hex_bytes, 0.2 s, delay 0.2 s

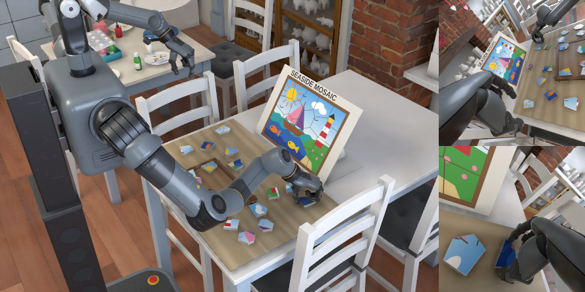R 234 1144 1230, 2 100 1, 100 -2 3, 33, tips 17 13 123, 27 80 125, 6 44 75, -13 40 67. L -184 885 1684, 0 100 0, -96 0 29, 26, tips 17 -17 124, 26 -75 125, 6 -43 75, -13 -40 66. Base. Camera 1903, -3 59 80, 100 6 0

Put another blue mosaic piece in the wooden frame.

80A7D378B8018007D5D4A7F881A8017F27EF8038008017DF7FF8017DF800800800800800800BA8800800800800800800800800800800800800800800800
